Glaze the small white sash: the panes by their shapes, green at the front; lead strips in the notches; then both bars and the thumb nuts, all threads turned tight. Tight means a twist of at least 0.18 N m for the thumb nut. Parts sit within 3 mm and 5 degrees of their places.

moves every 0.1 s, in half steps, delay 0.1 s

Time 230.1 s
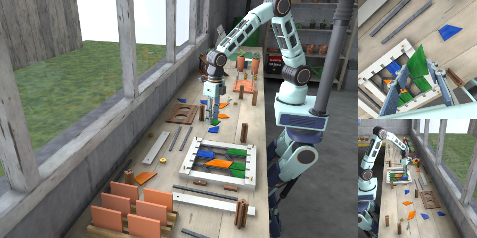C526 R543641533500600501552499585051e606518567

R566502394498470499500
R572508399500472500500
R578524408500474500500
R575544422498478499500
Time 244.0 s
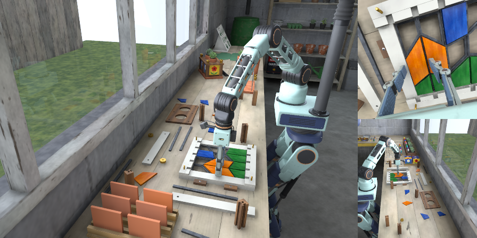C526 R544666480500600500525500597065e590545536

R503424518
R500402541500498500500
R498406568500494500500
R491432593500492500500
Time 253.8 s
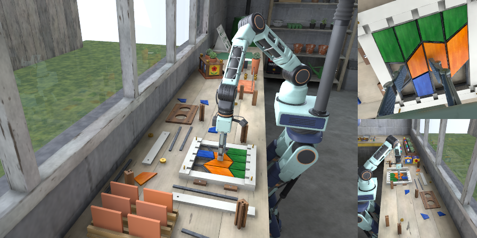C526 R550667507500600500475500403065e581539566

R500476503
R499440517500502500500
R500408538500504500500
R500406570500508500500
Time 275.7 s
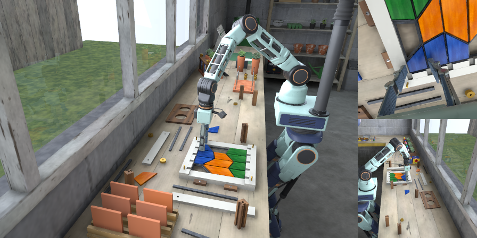C526 R531667526500600500475500403065e576542579

R500496500
R500492500
R498468506500502500500
R496430517500506500500
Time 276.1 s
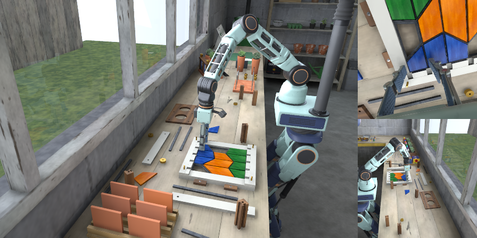C526 R531664527500600500474500403065e577540580

R491410539500514500500
R487416567500526500500
R479442589498540499500
R473468605498554499500
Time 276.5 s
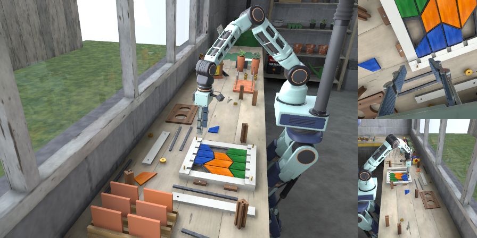C526 R528647540499600500456499410065e587531588

R471488614501564498500
R472496616501572498500
R470500615500576500500
R469500617500582500500
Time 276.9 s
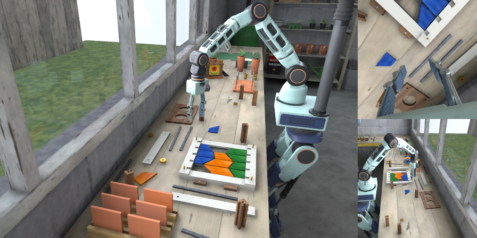C526 R522645564500600500417500444065e590528595

R470500615500582500500
R471500614500580500500
R472500616500580500500
R472500616500578500500
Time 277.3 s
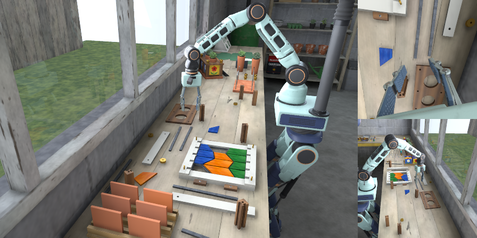C526 R515645590500600499400500503065e590530601

R471500614501572498500
R471500614503564500500
R474504608502554501500
R477510595502540501500
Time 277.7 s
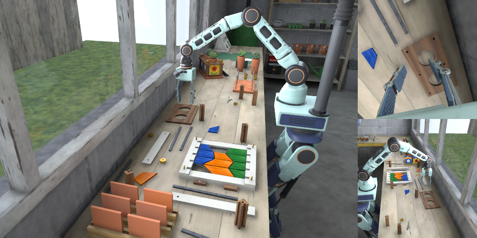C526 R509645614500600500413500549065e587535607

R484518567500526500500
R492526529
R498524509502502501500
hold
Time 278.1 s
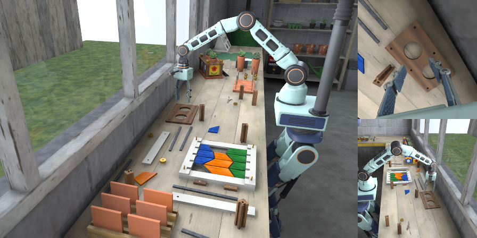C526 R507650623500600499419501559065e584539611

R498502499
hold
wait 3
B500501500
B500503500
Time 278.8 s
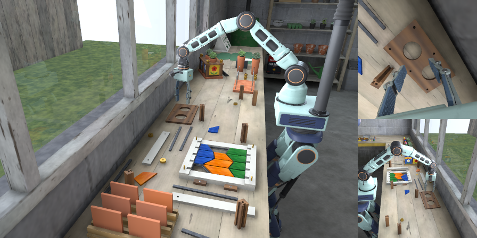C526 R507651623500600500419500559065e584539610

B500506500
B500508500
B500510500
B500513500
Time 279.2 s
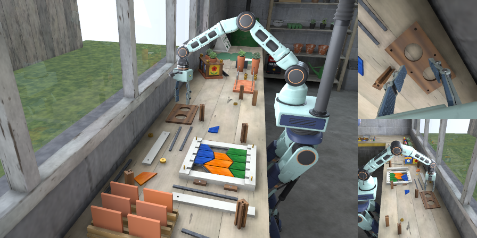C526 R506650620500600500419500559065e583539607

B500515500
B500517500
B500519500
B500521500
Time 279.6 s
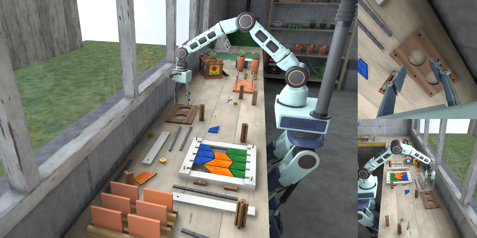C526 R504650614500600500419500559065e581539600

B500522500
B500524499
B500526499
B500528500
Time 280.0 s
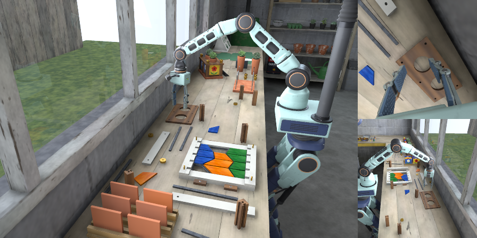C526 R502650604500600500419500559065e579539590

B500530500
B500532500
B500533500
B500534500
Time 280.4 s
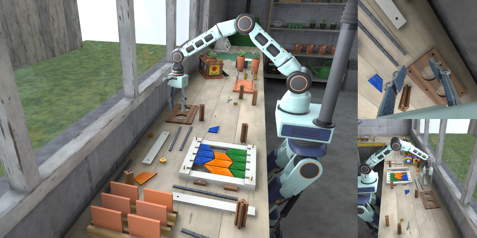C526 R499651592500600500419500559065e575539577

B501534500
B501536500
B500538500
B500539500
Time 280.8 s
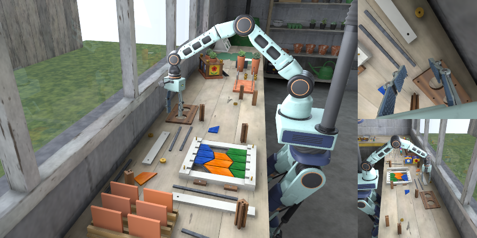C526 R494651577500600500419500559065e571539562

B500539499
B500539499
B500540500
B500541500
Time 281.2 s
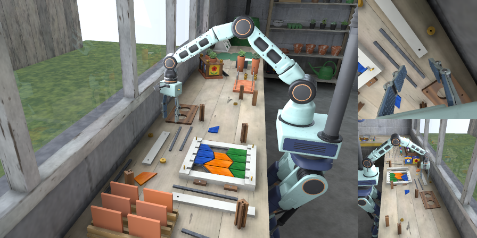C526 R490651561500600500420500559065e567539546

B500541500
B501540500
B501540500
B500540500
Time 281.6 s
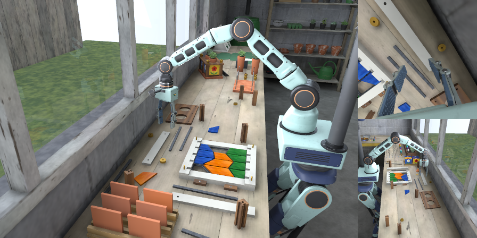C526 R486650544500600500419500559065e562539529

B500540500
B500540499
B500540499
B500538500
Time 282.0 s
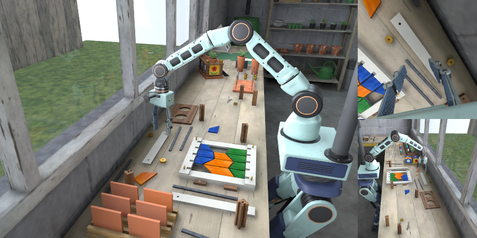C526 R481651527500600500420500559065e558539512

B500537500
B501537500
B501536500
B500534500
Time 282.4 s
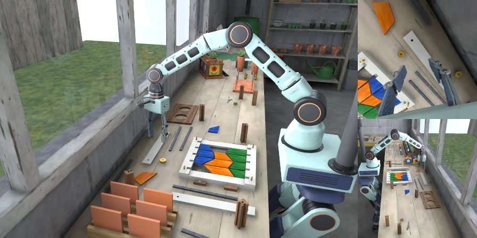C526 R477650511500600500420500559065e553539497

B500533500
B500532500
B500530500
B500528500
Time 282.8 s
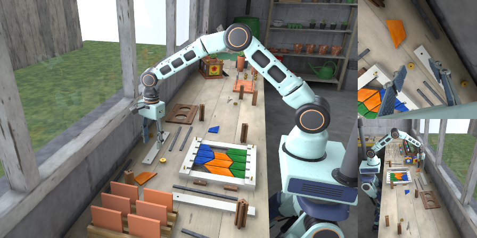C526 R473651497500600500420500559065e550539483

B500526499
B500525499
B500523500
B500522500
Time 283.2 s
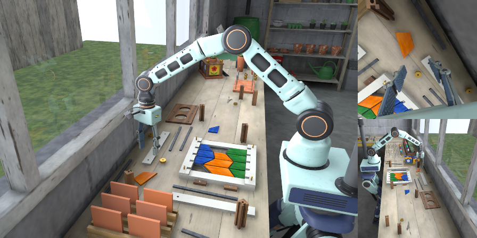C526 R470651487500600500420500560065e547539473

B500520500
B500517500
B500515500
B500513500
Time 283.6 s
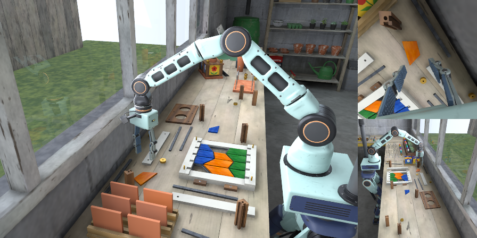C526 R468650479500600500420500560065e545539465

B500511500
B500508500
B501506500
B501504500
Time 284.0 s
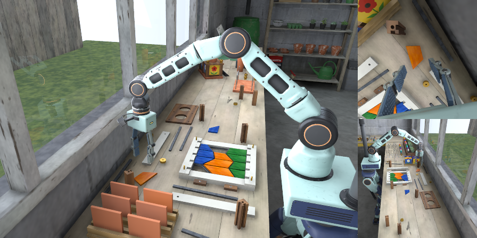C526 R467650475500600500420500560065e544539462

hold
hold
hold
hold
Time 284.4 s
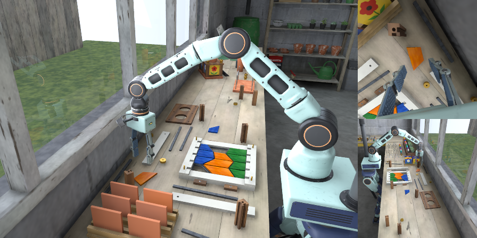C526 R467650474500600500420500560065e544539461

hold
R501512498
R500528497
R501550496
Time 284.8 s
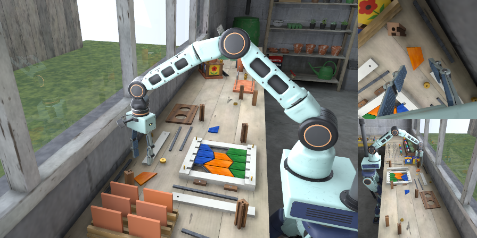C526 R467653474500600500420500560065e543540461

R502562494
R501550496
R498528499
R499510502
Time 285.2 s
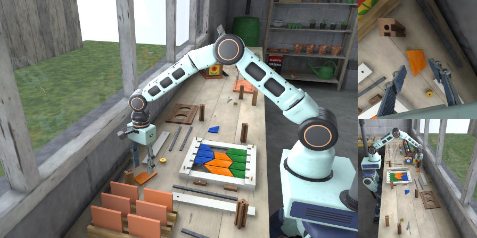C526 R467663473500600500420500560065e540544462

hold
hold
hold
R500506500
R500514500
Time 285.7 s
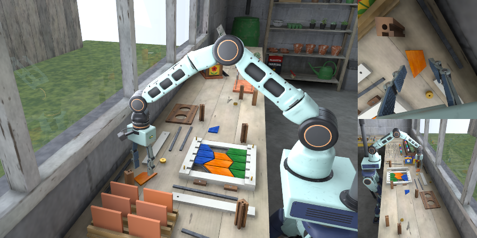C526 R467664473500600500420500560065e540545462

R500524500
R500528500
R500524500
R501520498
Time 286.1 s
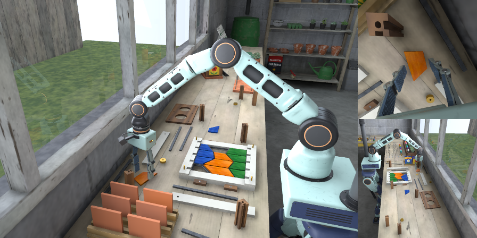C526 R467669473500600500420500560065e538547463

R500514500
R500510500
hold
hold
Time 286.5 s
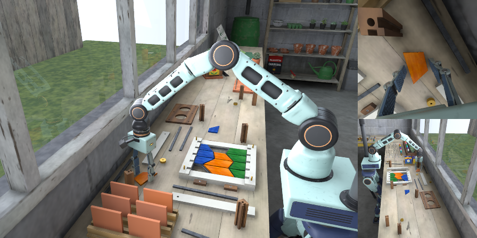C526 R467672473500600500420500560065e537549463

hold
R500500500500500500481
hold
hold
hold
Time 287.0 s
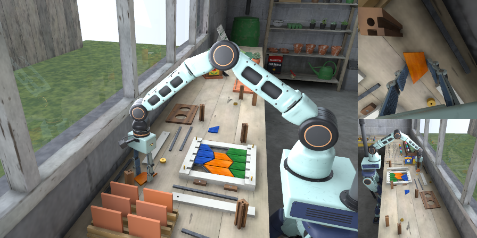C526 R467672473500600500420500560051e537549463

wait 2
R500496500
R500488500
R507462504500506500500
R518426510500514500500
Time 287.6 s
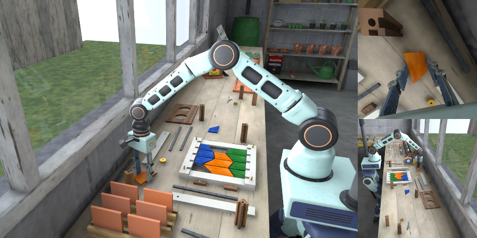C526 R467670473500600500420500560051e539546462

R536408522500534500500
R559414535500562500500
R571434540498580499500
R571450540498588499500
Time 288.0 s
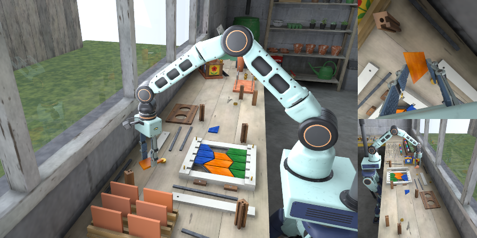C526 R477652479499600500445499583051e551532460

R562466538498592499500
R559478535500592497500
R556486533500590497500
R553494530498592499500
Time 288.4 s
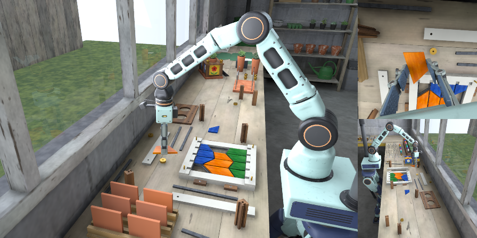C526 R490645487500600500510500599051e558525456

R551498532500592500500
R550500531500592500500
R548498529500592500500
R550500528500590497500
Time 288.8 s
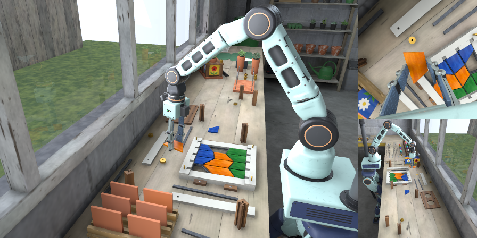C526 R501644493499600500572500569051e562522454

R548500529500590497500
R547500528498592499500
R548500529500592500500
R551500529500592500500
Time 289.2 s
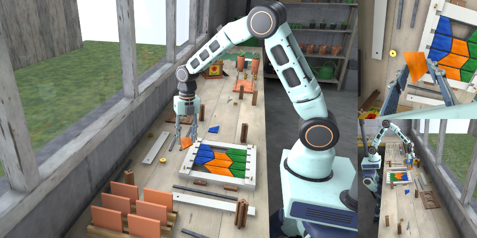C526 R512644500500600500600500507051e564520452

R548500529500590500500
R550500531501592498500
R553500530500592497500
R554500532500590500500
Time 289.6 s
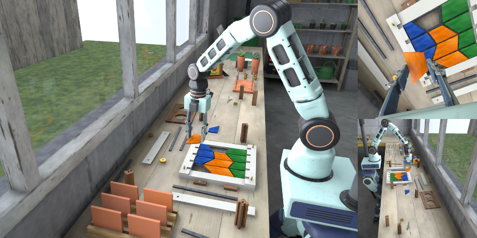C526 R523644506500600500582500442051e565519451

R557502534500592500500
R562500535500592500500
R565508538498590499500
R571522543500590497500
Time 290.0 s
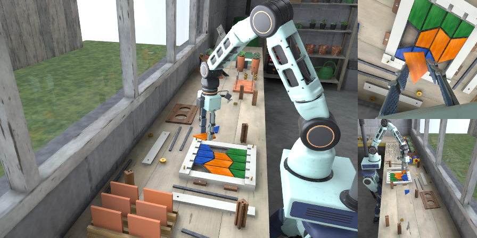C526 R536644514499600500526500403051e565519452

R565542540501576498500
R548564529500550500500
R529568518500528500500
R511552509501512498500
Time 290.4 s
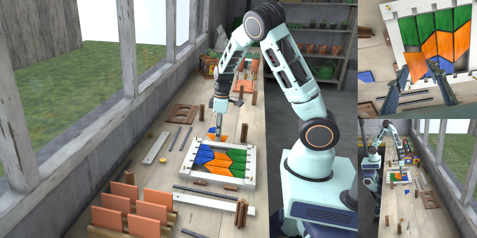C526 R548655521500600499478499403051e559525460

R503528500503502500500
R500510497
hold
hold
